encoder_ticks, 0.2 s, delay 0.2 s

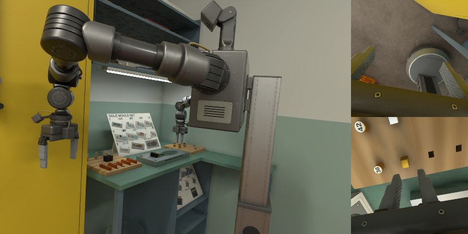R joints 88 69 -121 67 -59 11 18, 428 -672 72, -1 -1 -100, -96 28 0, 28. L joints 102 45 -118 100 -69 5 143, 519 362 170, 0 0 -100, 0 -100 0, 110. Torso joints 866. Base. Camera -79 934 409, 32 -94 -9, -94 -33 8
3046,2833,669,2812,1379,2170,2254,28,3207,2562,700,3181,1265,2105,3678,110,866,0,0,2048

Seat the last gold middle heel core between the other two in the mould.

3028,2825,665,2748,1395,2216,2212,28,3207,2562,700,3181,1265,2105,3678,110,866,0,0,2048
